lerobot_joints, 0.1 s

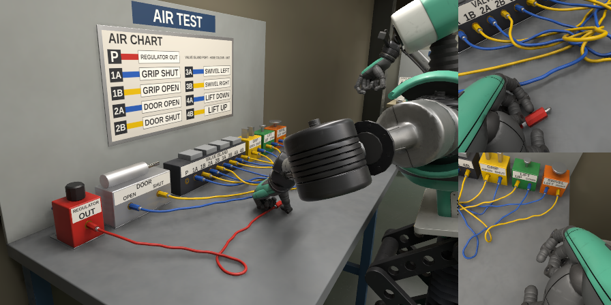R joints 141 109 -85 116 -74 108 -143, 309 -423 283, -18 40 -90, 93 -21 -29, 20, tips 16 22 106, 17 72 108, 6 43 74, -10 40 66, -22 40 59. L joints 100 74 -115 135 -135 33 -107, 411 115 -3, -9 -39 -92, -97 26 -2, 15, tips 17 -26 106, 17 -68 108, 6 -44 74, -10 -40 66, -22 -39 59. Torso joints 196. Base. Camera 35 917 404, 54 -80 -27, -83 -56 0
{"right_j1.pos": 141.5, "right_j2.pos": 108.7, "right_j3.pos": -85.2, "right_j4.pos": 116.3, "right_j5.pos": -74.0, "right_j6.pos": 108.1, "right_j7.pos": -143.0, "right_grip.pos": 21, "right_thumb_x.pos": 16.3, "right_thumb_y.pos": 22.0, "right_thumb_z.pos": 105.9, "right_index_x.pos": 16.6, "right_index_y.pos": 71.6, "right_index_z.pos": 107.8, "right_middle_x.pos": 6.0, "right_middle_y.pos": 43.3, "right_middle_z.pos": 74.2, "right_ring_x.pos": -9.8, "right_ring_y.pos": 40.0, "right_ring_z.pos": 65.8, "right_little_x.pos": -21.6, "right_little_y.pos": 39.5, "right_little_z.pos": 59.1, "left_j1.pos": 100.3, "left_j2.pos": 74.4, "left_j3.pos": -115.2, "left_j4.pos": 134.6, "left_j5.pos": -134.9, "left_j6.pos": 33.2, "left_j7.pos": -106.9, "left_grip.pos": 16, "left_thumb_x.pos": 17.0, "left_thumb_y.pos": -25.9, "left_thumb_z.pos": 105.8, "left_index_x.pos": 17.0, "left_index_y.pos": -68.3, "left_index_z.pos": 107.8, "left_middle_x.pos": 6.3, "left_middle_y.pos": -43.6, "left_middle_z.pos": 74.0, "left_ring_x.pos": -10.0, "left_ring_y.pos": -40.2, "left_ring_z.pos": 65.9, "left_little_x.pos": -21.5, "left_little_y.pos": -39.2, "left_little_z.pos": 59.3, "t1.pos": 196.3, "forward.pos": 0.0, "left.pos": 0.0, "turn_left.pos": 0.0}

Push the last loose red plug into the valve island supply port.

{"right_j1.pos": 141.5, "right_j2.pos": 108.7, "right_j3.pos": -85.2, "right_j4.pos": 116.4, "right_j5.pos": -74.0, "right_j6.pos": 108.1, "right_j7.pos": -143.0, "right_grip.pos": 21, "right_thumb_x.pos": 16.2, "right_thumb_y.pos": 21.5, "right_thumb_z.pos": 106.1, "right_index_x.pos": 16.4, "right_index_y.pos": 71.5, "right_index_z.pos": 107.8, "right_middle_x.pos": 6.3, "right_middle_y.pos": 43.6, "right_middle_z.pos": 73.8, "right_ring_x.pos": -9.8, "right_ring_y.pos": 40.0, "right_ring_z.pos": 65.9, "right_little_x.pos": -21.4, "right_little_y.pos": 39.5, "right_little_z.pos": 58.8, "left_j1.pos": 100.6, "left_j2.pos": 74.4, "left_j3.pos": -115.3, "left_j4.pos": 134.5, "left_j5.pos": -133.7, "left_j6.pos": 33.0, "left_j7.pos": -107.6, "left_grip.pos": 14, "left_thumb_x.pos": 17.0, "left_thumb_y.pos": -27.9, "left_thumb_z.pos": 106.8, "left_index_x.pos": 17.0, "left_index_y.pos": -65.4, "left_index_z.pos": 107.8, "left_middle_x.pos": 6.5, "left_middle_y.pos": -43.7, "left_middle_z.pos": 74.4, "left_ring_x.pos": -10.0, "left_ring_y.pos": -40.2, "left_ring_z.pos": 66.2, "left_little_x.pos": -21.1, "left_little_y.pos": -39.1, "left_little_z.pos": 59.8, "t1.pos": 196.2, "forward.pos": -0.2, "left.pos": 0.0, "turn_left.pos": 0.0}
